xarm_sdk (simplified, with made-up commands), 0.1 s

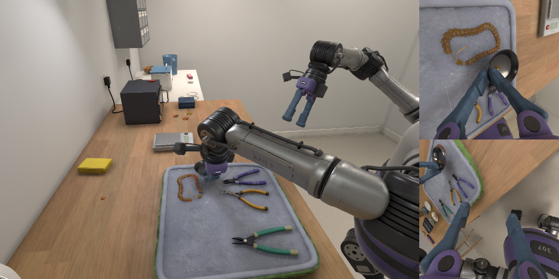R 411 185 155, 12 45 -88, -23 -85 -47, 73. L 518 476 65, 37 -30 -88, 67 -57 47, 3. Camera 184 890 465, 55 -68 -48, -78 -63 -1
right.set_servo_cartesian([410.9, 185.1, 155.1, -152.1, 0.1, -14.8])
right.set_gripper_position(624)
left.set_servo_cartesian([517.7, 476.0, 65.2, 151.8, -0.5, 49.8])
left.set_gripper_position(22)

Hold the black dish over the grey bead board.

right.set_servo_cartesian([420.1, 211.5, 137.6, -152.1, 0.1, -14.9])
right.set_gripper_position(386)
left.set_servo_cartesian([491.2, 433.2, 63.7, 151.9, 0.0, 41.4])
left.set_gripper_position(0)
